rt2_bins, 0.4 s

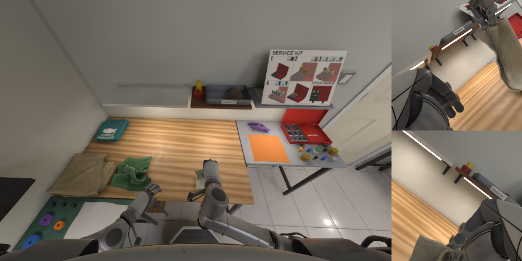R 425 -55 212, 41 -2 -91, 91 -4 41, 0, tips 17 40 135, 25 55 136, 3 55 135, -11 51 131. L 331 202 117, 48 -23 -85, -76 37 -53, 34, tips 14 -25 134, 25 -76 135, 6 -76 136, -11 -76 131. Base. Head 0 48. Camera 131 2 837, 67 0 -74, 0 -100 0

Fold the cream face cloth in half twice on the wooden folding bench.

0 144 127 115 129 131 128 255 128 128 128 128 128 128 128 128 128 128 128 128 128 127 127 128 128 118 171 128 128 128 128 128 128 128 128 128 128 128 128 128 128 128 128 128
